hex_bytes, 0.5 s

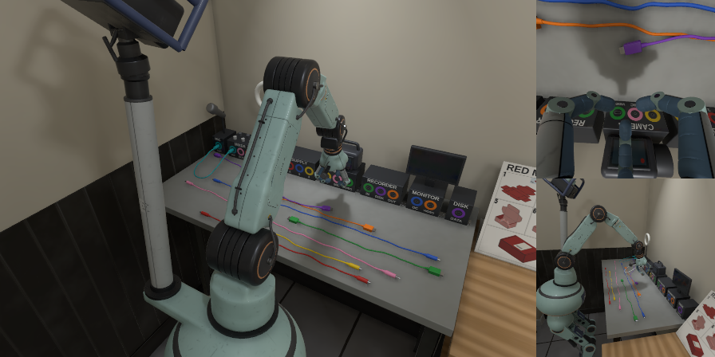R 213 688 1034, 16 96 23, -53 -11 84, 33, tips 0 -24 132, 21 12 132, -21 12 133. Base. Camera 786, -2 54 84, 100 4 0

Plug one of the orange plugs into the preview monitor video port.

80F72B7EE868869C5CC51800800800800800800800800800800800800
